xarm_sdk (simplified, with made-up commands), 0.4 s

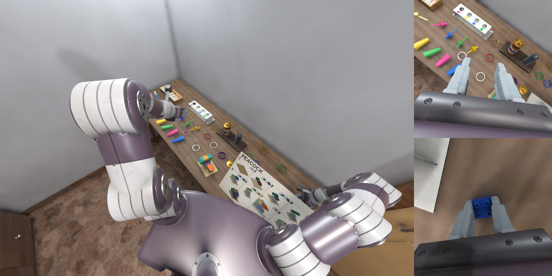R 369 -408 21, -1 26 -97, 100 4 0, 30. L 463 328 420, 71 0 -70, 0 -100 -1, 43. Base. Camera 11 24 907, 56 20 -80, 34 -94 0
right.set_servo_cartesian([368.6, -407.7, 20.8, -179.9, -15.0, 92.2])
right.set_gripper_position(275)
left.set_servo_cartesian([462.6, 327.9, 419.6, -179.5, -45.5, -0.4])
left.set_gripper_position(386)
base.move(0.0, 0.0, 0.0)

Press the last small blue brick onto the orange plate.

right.set_servo_cartesian([371.2, -401.5, 50.6, -179.9, -15.0, 92.2])
right.set_gripper_position(185)
left.set_servo_cartesian([462.7, 327.7, 419.6, -179.6, -45.5, -0.3])
